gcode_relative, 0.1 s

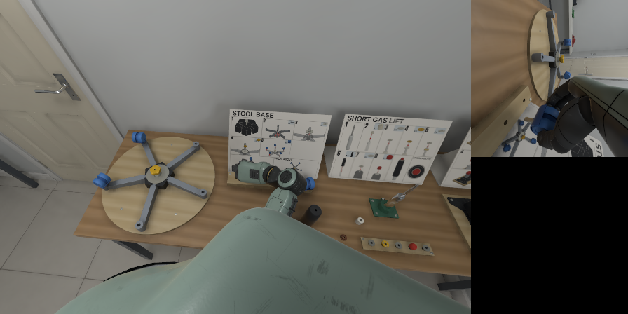R 248 -500 886, 34 -65 -68, 88 47 -1, 41, tips 19 25 148, 31 84 150, 9 85 150, -14 51 68. Base. Head -61 54. Camera 66 -64 1625, 29 -51 -81, -87 -49 0

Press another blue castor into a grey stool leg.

G91 G1 X23.0 Y2.2 Z2.6 A-0.4 B-0.4 C1.7 S26.4
